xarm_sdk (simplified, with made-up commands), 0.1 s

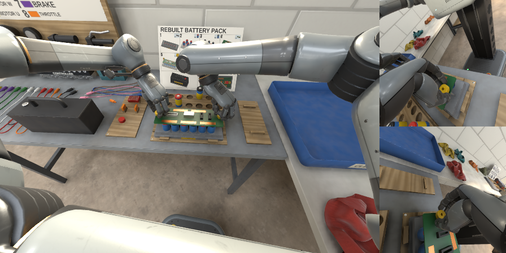R 509 -46 108, -1 0 -100, -52 -86 0, 21, tips 17 29 124, 25 66 125, 6 65 125, -13 40 67. L 483 197 107, -1 -1 -100, 52 85 -1, 22, tips 17 -27 123, 25 -66 124, 6 -65 124, -13 -40 66. Base. Head 9 52. Camera 124 12 496, 61 10 -78, 16 -99 0
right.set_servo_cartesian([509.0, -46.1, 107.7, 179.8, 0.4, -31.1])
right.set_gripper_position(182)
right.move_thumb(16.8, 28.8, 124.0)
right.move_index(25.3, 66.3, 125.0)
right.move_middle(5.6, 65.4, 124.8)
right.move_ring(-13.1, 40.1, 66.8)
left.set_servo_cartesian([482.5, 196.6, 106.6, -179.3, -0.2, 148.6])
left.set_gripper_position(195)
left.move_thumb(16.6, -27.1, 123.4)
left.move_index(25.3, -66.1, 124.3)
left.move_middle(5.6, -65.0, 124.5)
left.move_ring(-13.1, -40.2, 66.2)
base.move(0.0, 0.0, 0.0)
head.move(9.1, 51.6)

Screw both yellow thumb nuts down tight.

right.set_servo_cartesian([508.9, -47.2, 106.5, 179.6, 0.4, -48.8])
right.set_gripper_position(42)
right.move_thumb(17.3, 33.2, 123.1)
right.move_index(25.3, 63.3, 124.5)
right.move_middle(5.6, 64.0, 124.4)
right.move_ring(-13.3, 40.2, 66.0)
left.set_servo_cartesian([482.5, 196.6, 106.4, -179.3, -0.2, 130.9])
left.set_gripper_position(173)
left.move_thumb(16.5, -25.9, 123.3)
left.move_index(25.3, -62.1, 124.3)
left.move_middle(5.6, -63.1, 124.5)
left.move_ring(-13.2, -40.1, 65.7)
